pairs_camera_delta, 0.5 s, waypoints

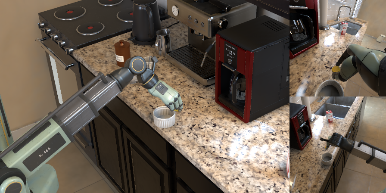R 120 40 1852, 33 61 72, 70 35 -62, 12, tips 15 27 125, 15 65 126, 6 45 64, -10 42 57. Camera 1173, -7 -83 -56

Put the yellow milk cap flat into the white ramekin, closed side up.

position x=-43 y=-4 z=+50 rotation rx=-7.7 ry=-12.4 rz=+3.2 grip=-12 thumb thumb_x=+0 thumb_y=+8 thumb_z=-2 index index_x=+1 index_y=-9 index_z=-3 middle middle_x=+0 middle_y=+0 middle_z=+0 ring ring_x=+0 ring_y=+0 ring_z=-1
